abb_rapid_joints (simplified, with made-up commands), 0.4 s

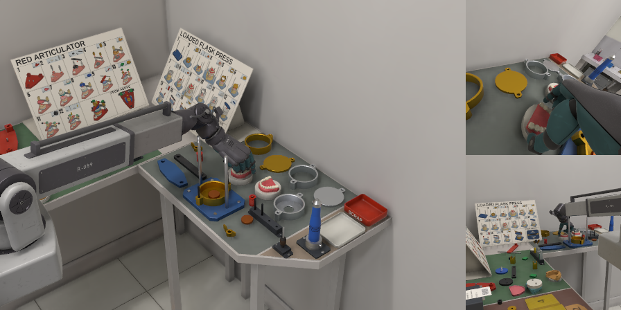R joints -16 79 169 -39 -62 98, 772 103 879, 24 11 -96, 45 -89 0, 42, tips 15 6 122, 15 89 122, 6 36 87, -9 32 78, -19 32 70. Torso joints 695. Base. Camera -122 -1188 2029, 45 68 -57, 83 -56 -1
MoveAbsJ [-15.7,78.7,169.0,-38.7,-62.3,97.7], v10, fine, tool0;
g_MoveTo 41.7;
Set_thumb [15.0,5.9,121.8];
Set_index [15.2,88.9,121.9];
Set_middle [6.2,36.4,86.8];
Set_ring [-8.8,31.5,78.5];
Set_little [-18.5,32.4,70.2];
Set_torso [694.9];
Set_base [0.0,0.0,0.0];

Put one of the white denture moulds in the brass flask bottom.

g_MoveTo 32.4;
Set_thumb [15.0,10.9,121.8];
Set_index [15.3,76.9,122.9];
Set_middle [6.2,36.6,86.9];
Set_ring [-8.8,31.2,77.8];
Set_little [-18.2,32.6,70.4];
Set_base [-0.2,0.0,0.0];
